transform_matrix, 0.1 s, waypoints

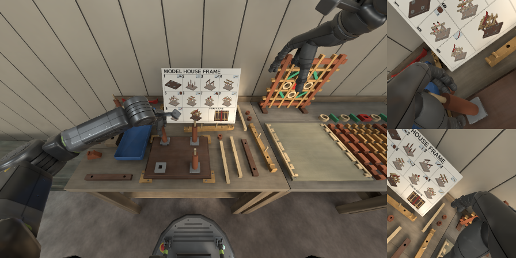R 472 -272 1162, 0 0 -100, 99 17 0, 96, tips 15 -12 123, 23 106 124, 6 106 125, -10 40 66, -21 39 60. L 492 143 903, -2 1 -100, -100 -1 2, 42, tips 15 -18 125, 23 -75 125, 6 -75 126, -10 -39 63, -21 -39 58. Base. Head 0 45. Camera 107 -1 1348, 66 0 -75, 0 -100 0
right matrix: -0.172 0.985 0.000 0.472 0.985 0.172 0.003 -0.272 0.003 0.001 -1.000 1.162; gripper: 0.096; thumb: 0.015 -0.012 0.123; index: 0.023 0.106 0.124; middle: 0.006 0.106 0.125; ring: -0.010 0.040 0.066; little: -0.021 0.039 0.060
left matrix: 0.005 -1.000 -0.017 0.492 -1.000 -0.005 0.013 0.143 -0.013 0.016 -1.000 0.903; gripper: 0.042; thumb: 0.015 -0.018 0.125; index: 0.023 -0.075 0.125; middle: 0.006 -0.075 0.126; ring: -0.010 -0.039 0.063; little: -0.021 -0.039 0.058
base: 0.000 0.000 0.000
head: 0.000 0.786

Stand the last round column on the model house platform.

right matrix: -0.174 0.985 0.004 0.472 0.985 0.174 0.000 -0.272 -0.001 0.004 -1.000 1.162; middle: 0.005 0.106 0.125
left matrix: 0.005 -1.000 -0.016 0.492 -1.000 -0.006 0.013 0.146 -0.013 0.016 -1.000 0.952; gripper: 0.043; ring: -0.010 -0.039 0.065; little: -0.022 -0.040 0.059
head: -0.001 0.783
